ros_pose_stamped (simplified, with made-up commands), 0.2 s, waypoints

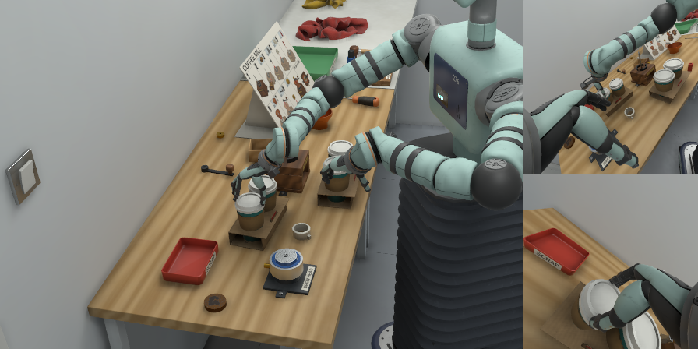R 593 -83 126, 7 10 -99, 81 -59 0, 65, tips 12 4 104, 17 81 107, 3 81 105. L 386 117 261, -25 -24 -94, -71 71 0, 81, tips 12 11 103, 18 -89 104, 3 -90 105. Base. Camera 826 1443 1182, -15 -83 -54, -97 21 -6
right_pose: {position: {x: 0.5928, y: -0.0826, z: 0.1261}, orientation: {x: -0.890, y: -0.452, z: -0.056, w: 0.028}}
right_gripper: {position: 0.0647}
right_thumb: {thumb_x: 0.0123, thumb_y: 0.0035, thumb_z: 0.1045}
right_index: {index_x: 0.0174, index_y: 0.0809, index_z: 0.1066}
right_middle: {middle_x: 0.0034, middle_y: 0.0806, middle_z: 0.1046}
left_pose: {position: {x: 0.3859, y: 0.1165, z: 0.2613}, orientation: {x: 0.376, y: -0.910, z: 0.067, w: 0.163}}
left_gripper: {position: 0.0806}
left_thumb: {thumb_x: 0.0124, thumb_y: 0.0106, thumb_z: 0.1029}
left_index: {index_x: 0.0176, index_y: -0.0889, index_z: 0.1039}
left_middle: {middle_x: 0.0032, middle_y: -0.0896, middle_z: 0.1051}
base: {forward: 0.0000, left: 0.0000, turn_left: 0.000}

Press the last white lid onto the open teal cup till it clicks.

right_pose: {position: {x: 0.5926, y: -0.0826, z: 0.1256}, orientation: {x: -0.890, y: -0.452, z: -0.055, w: 0.028}}
right_gripper: {position: 0.0507}
right_thumb: {thumb_x: 0.0130, thumb_y: 0.0168, thumb_z: 0.1043}
right_index: {index_x: 0.0166, index_y: 0.0765, index_z: 0.1076}
right_middle: {middle_x: 0.0043, middle_y: 0.0753, middle_z: 0.1043}
left_pose: {position: {x: 0.3861, y: 0.1166, z: 0.2612}, orientation: {x: 0.376, y: -0.911, z: 0.069, w: 0.158}}
left_thumb: {thumb_x: 0.0125, thumb_y: 0.0110, thumb_z: 0.1029}
left_index: {index_x: 0.0182, index_y: -0.0903, index_z: 0.1038}
left_middle: {middle_x: 0.0033, middle_y: -0.0903, middle_z: 0.1050}
base: {forward: -0.0003, left: -0.0009, turn_left: 0.001}
